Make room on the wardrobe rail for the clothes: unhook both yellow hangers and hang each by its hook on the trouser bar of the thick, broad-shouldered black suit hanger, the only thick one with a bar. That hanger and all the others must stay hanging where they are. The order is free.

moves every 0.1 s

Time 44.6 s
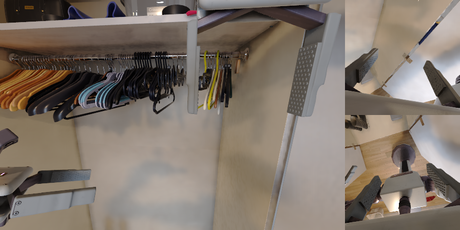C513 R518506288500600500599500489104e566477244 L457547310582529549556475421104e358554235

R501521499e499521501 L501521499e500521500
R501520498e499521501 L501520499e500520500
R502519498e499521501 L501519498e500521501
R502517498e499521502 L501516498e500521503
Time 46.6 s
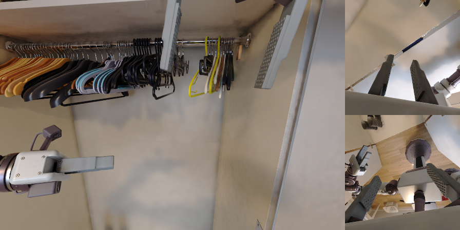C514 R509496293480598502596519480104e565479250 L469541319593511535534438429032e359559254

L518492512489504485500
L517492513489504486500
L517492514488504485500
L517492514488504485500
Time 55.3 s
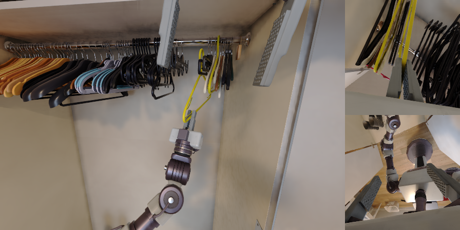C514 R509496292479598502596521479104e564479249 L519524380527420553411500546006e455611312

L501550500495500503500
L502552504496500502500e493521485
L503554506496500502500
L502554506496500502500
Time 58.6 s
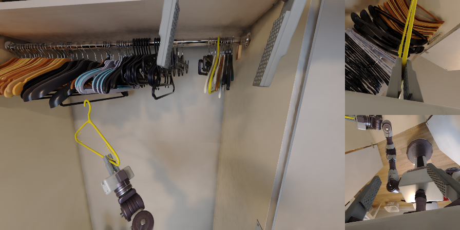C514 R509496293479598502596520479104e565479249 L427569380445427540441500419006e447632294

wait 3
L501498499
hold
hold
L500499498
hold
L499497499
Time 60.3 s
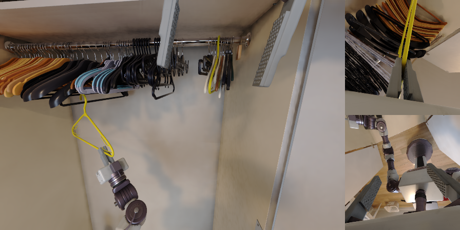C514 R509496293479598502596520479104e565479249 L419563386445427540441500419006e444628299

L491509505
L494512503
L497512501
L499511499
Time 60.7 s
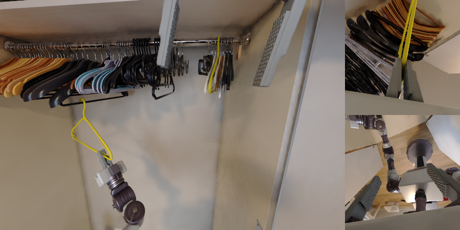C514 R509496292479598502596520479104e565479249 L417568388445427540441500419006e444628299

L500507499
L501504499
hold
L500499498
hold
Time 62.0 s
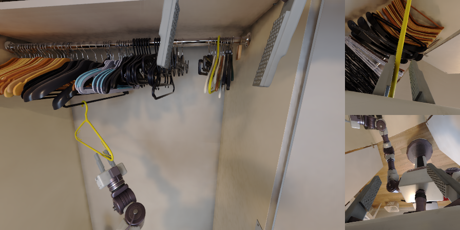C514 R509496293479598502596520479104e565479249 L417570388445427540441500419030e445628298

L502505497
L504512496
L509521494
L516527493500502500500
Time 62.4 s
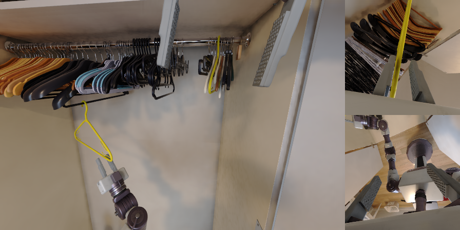C514 R509496293480598502596520479104e565479249 L420577386445427541441500420030e447630297

L529524493500507500500
L541515495500512500500
L551505497500517500500
L556499498500519500500
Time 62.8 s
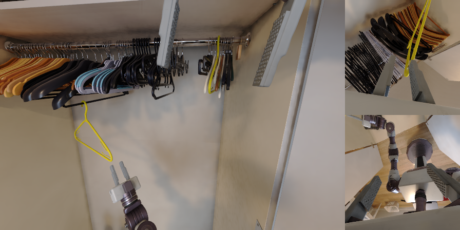C514 R509496292479598502596520479104e564479249 L438582385454427551426500433030e452635290

L558493498501520500500
L557488498501519500500e502503495
L557483497500519501500
L556478497500519501500
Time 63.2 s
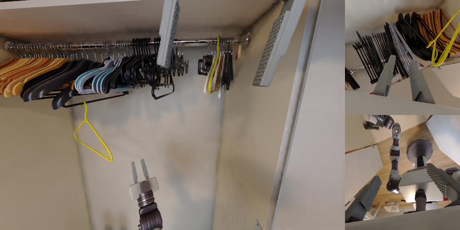C514 R509496293479598502596521479104e564479249 L462577385469427561410500456030e453637287

L554474497500518501500
L552471497501517500500
L551468497501517500500
L549467497500517501500
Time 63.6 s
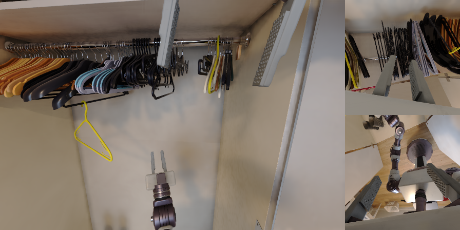C514 R509496293479598502596521479104e564479250 L484565384486427567402500479030e456635289

L547465496500516501500
L545463496500515500500e509485516
L545461496500515500500
L544460496500515501500
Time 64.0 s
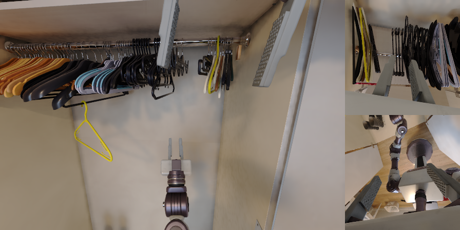C514 R509496293479598502596520479104e564479249 L503550383501427568400500501030e461630295

L542460496500515501500
L541458496500515500500
L540457496500514500500
L538457495500513500500
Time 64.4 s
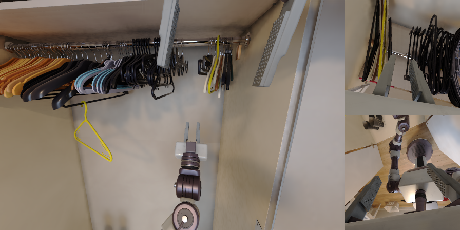C514 R509496293479598502596521479104e564479249 L521532381515427566402500522030e468621302

L536456495500512500500
L534458496500512500500
L526467497500509500500
L517478497500506501500
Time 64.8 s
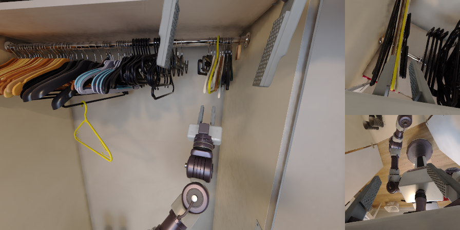C514 R509496293479598502596521479104e564479249 L534517380524427564407500536030e475610307

L508488498
L501496499500501500500
L498499499
hold
hold
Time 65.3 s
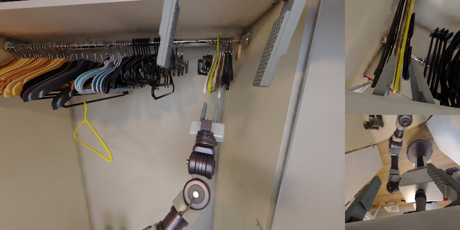C514 R509496292479598502596521479104e564479249 L535515380526427563407500538030e476607308

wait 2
L497499498
hold
L497499499
hold
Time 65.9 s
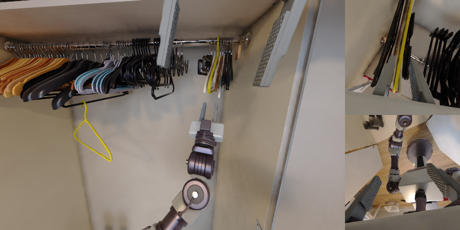C514 R509496292479598502596521479104e564479249 L535515380526427563407500538030e476608308

hold
hold
L500494500500501500500
L501488501
L501479503e503482509
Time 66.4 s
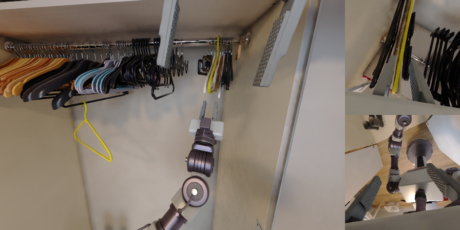C514 R509496292479598502596521479104e564479249 L535513381526427563408500538030e476606309

L502474505e504478510
L503473506e506476510
L503475506
L501480504
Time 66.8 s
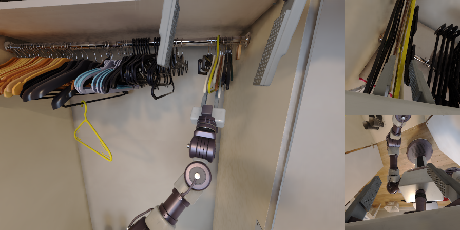C514 R509496292479598502596521479104e564479249 L537503384526427563408500538030e479596313

L500487502
L499494500
L499497499
hold
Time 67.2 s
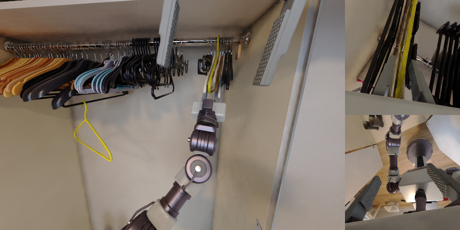C514 R509496292479598502596521479104e564479249 L537499385526427563408500538030e479593314

L499499498500500500470
hold
hold
L498499499
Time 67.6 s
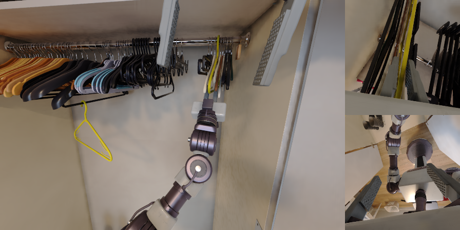C514 R509496292479598502596521479104e564479249 L537499385526427563408500538013e479593314

hold
hold
hold
hold
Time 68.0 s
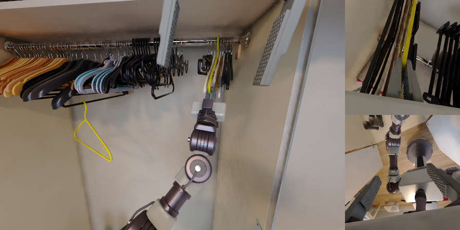C514 R509496292479598502596521479104e564479249 L537499385526427563408500538007e479593314

hold
hold
L500499500501500499500
L501498503503500498500
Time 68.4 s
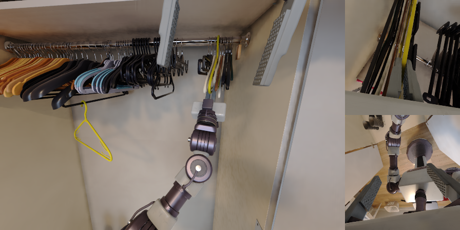C514 R509496292479598502596521479104e564479249 L538499385526426562408500538006e480593314

L502496507506500497500
L503495509508500497500
L503497509509500496500
L503498508510500496500
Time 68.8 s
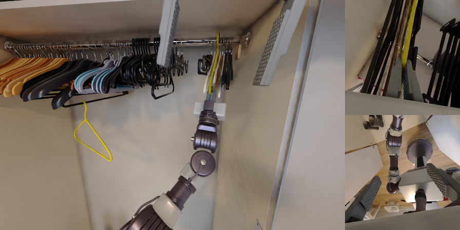C514 R509496292479598502596521479104e564479249 L539498390522418553408500538006e483589314

L501499505509500496500
L500499500507500497500
L497500494505500498500
L495500489504500498500
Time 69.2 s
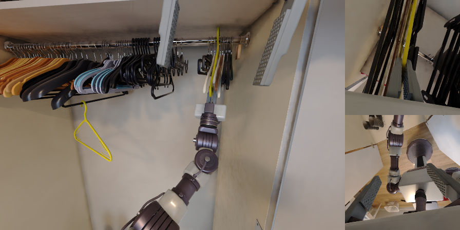C514 R509496292479598502596521479104e564479249 L539498390519413545408500538006e486585313

L492500485
L490501481
L489504479499500501500
L490510478498500501500
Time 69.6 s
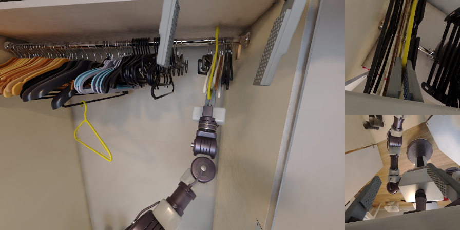C514 R509496292479598502596521479104e564479249 L536500382519413546408500538006e482592313

L491518480497500501500
L493526484496500502500
L494533487495500502500
L495539490494500502500
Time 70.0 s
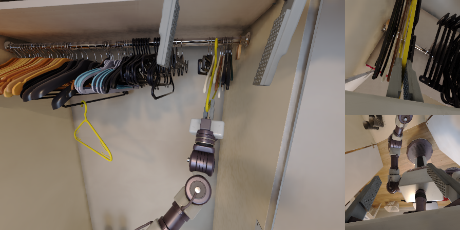C514 R509496292479598502596521479104e564479249 L534512376521417552408500538006e477605309

L497546494493500503500e485530487
L499549498494500503500
L500552503495500502500
L501554506495500502500
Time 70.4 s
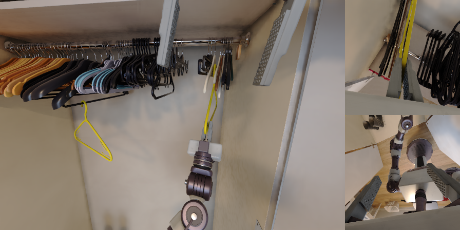C514 R509496293479598502596521479104e564479249 L534534377524423559408500538006e472617303

L502555508495500502500
L500555508496500501500
L492553508498499501500
L484550507499496501500
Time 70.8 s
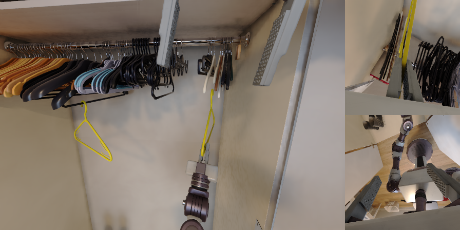C514 R509496293479598502596521479104e564479250 L532557381526427563407500537006e469626296

L472540504499491500500
L463531502500486500500
L457520501500483500500e492509490
L454511501500481499500e494506494
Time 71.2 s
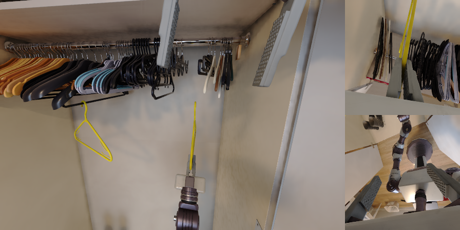C514 R509496293479598502596521479104e564479249 L517569382512427567402500518006e465633290

L453504502500480499500
L453501503501480500500
L453498504501480500500
L453498506500480499500
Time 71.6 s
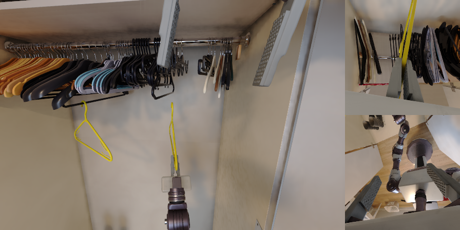C514 R509496293479598502596521479104e564479249 L497570384492427568401500489006e463634289

L453499507500480499500
L452499508500480500500
L450499509500481500500
L448498510500480499500
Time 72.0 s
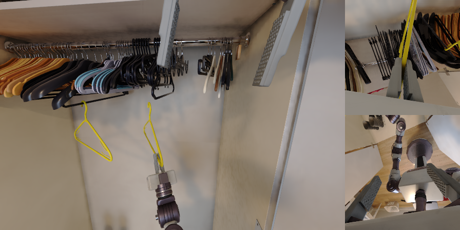C514 R509496293479598502596521479104e564479250 L477570388474427563408500461006e463633291

L448499512500480499500
L449499513500481500500
L448498513500481500500
L447496514500481500500
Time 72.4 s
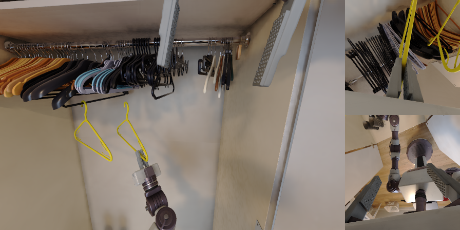C514 R509496293479598502596521479104e564479249 L455570394457426552423500436006e463627297

L449492515500481499500
L452488514500482499500
L463487510500487499500
L476489506500492499500e501472518
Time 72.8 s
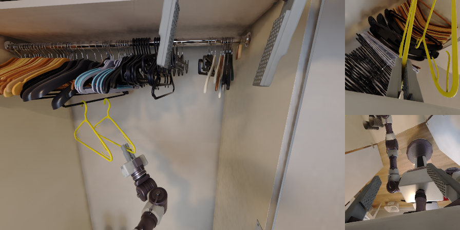C514 R509496292479598502596520479104e564479249 L438566400446427541439500421006e465614307

L488493502500496500500
L496495499
hold
L500498498500500500500
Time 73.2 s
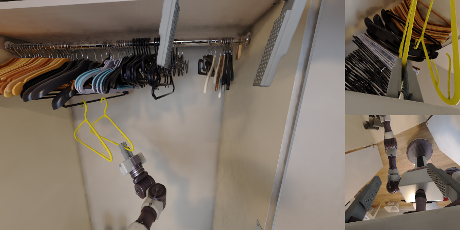C514 R509496292479598502596521479104e564479249 L436565401445427540441500419006e465610310

hold
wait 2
L500498497
L500497496
hold
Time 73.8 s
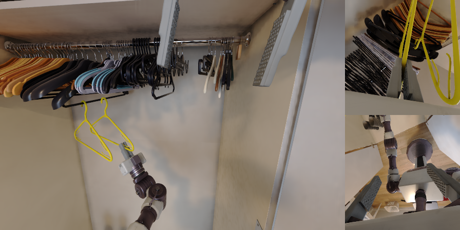C514 R509496292479598502596521479104e564479249 L436565401445427540441500419006e465610310

hold
hold
L497495499
L495491501
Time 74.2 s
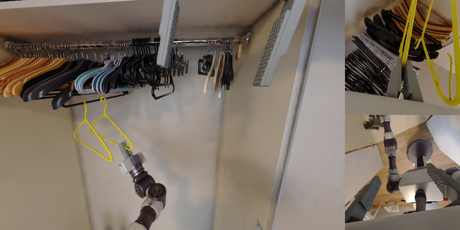C514 R509496292479598502596521479104e564479249 L435564401445427540441500419006e465610310

L491487504
L488486506
L485487508
L484491509
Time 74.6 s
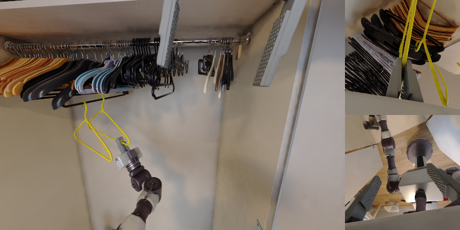C514 R509496292479598502596520479104e564479249 L430559405445427540441500419006e463607313

L484497509
L486502508
L489507506
L492510504
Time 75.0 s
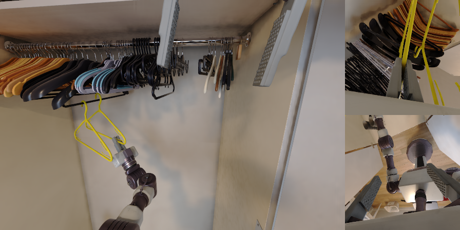C514 R509496292479598502596520479104e565479249 L425561409445427540441500419006e462600316

L495512501
L497511499
L499509498
L500505497
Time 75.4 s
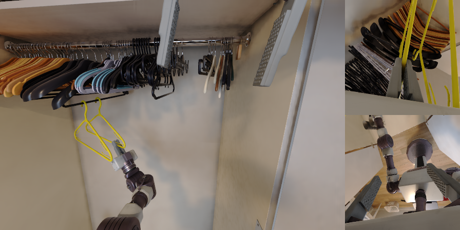C514 R509496292479598502596520479104e565479249 L424566410445427540441500419006e462598317

hold
L500499497
hold
hold
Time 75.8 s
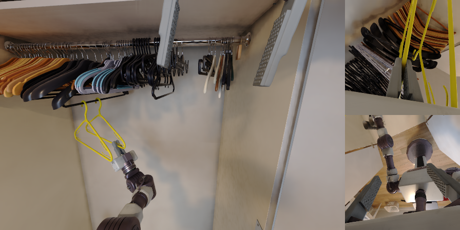C514 R509496292479598502596520479104e564479249 L424566410445427540441500419006e462598317

L500499497500500500523
hold
hold
hold
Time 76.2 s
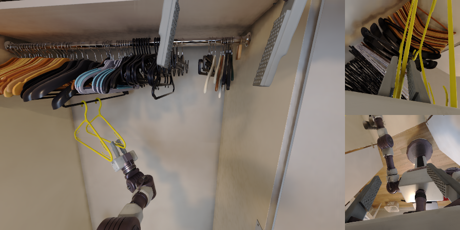C514 R509496292479598502596520479104e565479249 L424567410445427540441500419025e462598317

hold
hold
L500499497
L501504496
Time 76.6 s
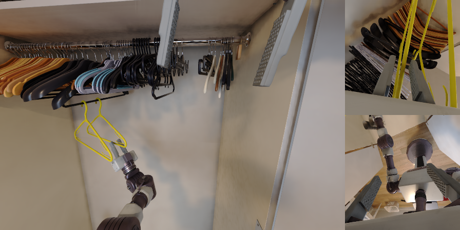C514 R509496292479598502596520479104e565479249 L424567410445427540441500419030e462598317

L503510494500500500530
L506520492
L508528489
L509532482
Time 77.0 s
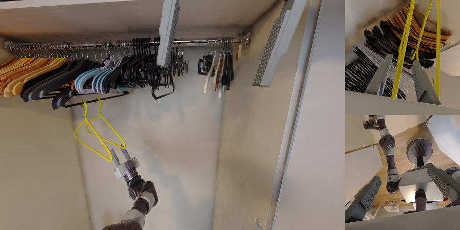C514 R509496292479598502596520479104e564479249 L427577407445427540441500419047e464601316

L508532474
L506531465e506536477
L505530457e502543470
L505528454e499547463
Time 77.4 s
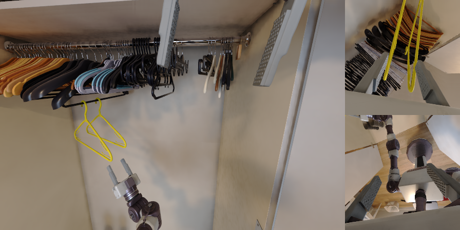C514 R509496292479598502596520479104e564479249 L430591393445427541440500420060e466617305

L505526456e497543461
L503520465
L502513476
L501506487
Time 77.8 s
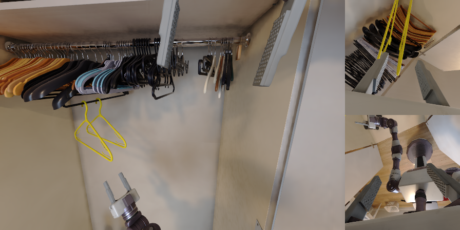C514 R509496293479598502596520479104e565479250 L431599381445427541441500420060e464631292

hold
hold
hold
hold
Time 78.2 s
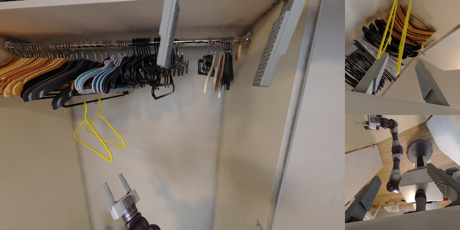C514 R509496293479598502596520479104e564479249 L431599381445427540441500419060e464632291

hold
hold
hold
hold
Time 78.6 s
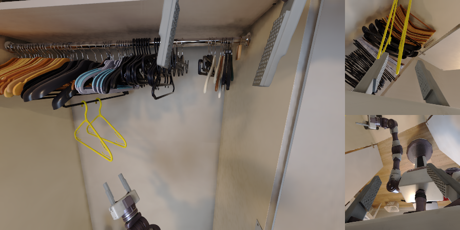C514 R509496293479598502596520479104e564479249 L431599381445427540441500419060e464632291

hold
hold
hold
hold
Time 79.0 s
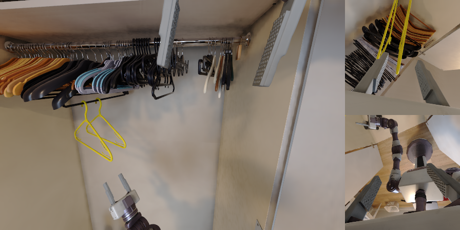C514 R509496293479598502596521479104e564479249 L431599381445427540441500419060e464632292

hold
hold
hold
hold
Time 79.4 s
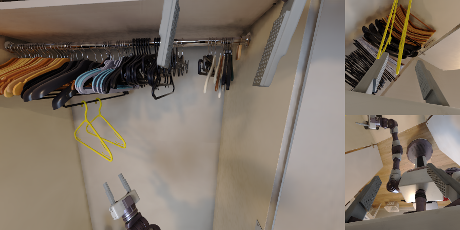C514 R509496293479598502596521479104e564479249 L431599381445427540441500419060e464632291

done
